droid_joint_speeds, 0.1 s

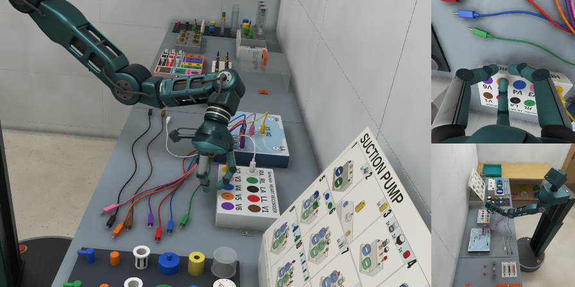R joints 32 49 60 -50 -105 -94, 492 -373 76, 0 -16 -99, 65 75 -13, 22, tips 0 -19 153, 16 9 152, -17 10 152. Torso joints 628. Base. Camera 242 -1289 705, 23 85 -48, 97 -22 9

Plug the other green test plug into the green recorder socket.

[-0.09, -0.19, -0.03, -0.61, 0.28, -0.13, 0.85, 0.000, 0.000, 0.000, 0.000, 0.000, 0.000, 0.000, 0.000, 0.000, 0.000, 0.000, 0.000, 0.00]
